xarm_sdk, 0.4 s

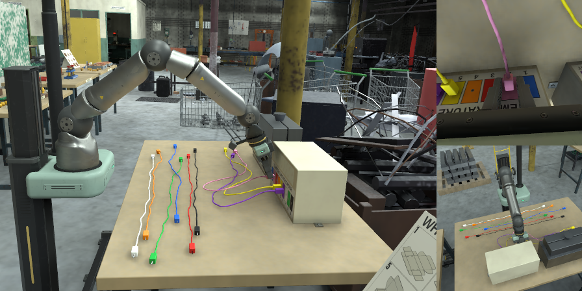R 719 -89 67, 38 0 -92, 0 100 0, 23. Base. Camera 408 -1395 533, 9 96 -27, 100 -9 3
arm.set_servo_cartesian([719.4, -89.2, 66.8, 179.8, 22.4, 179.8])
arm.set_gripper_position(175)
base.move(0.0, 0.0, 0.0)

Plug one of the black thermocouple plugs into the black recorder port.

arm.set_servo_cartesian([712.3, -92.1, 85.5, 179.7, 22.3, 179.3])
arm.set_gripper_position(214)
base.move(0.0, 0.1, 0.0)
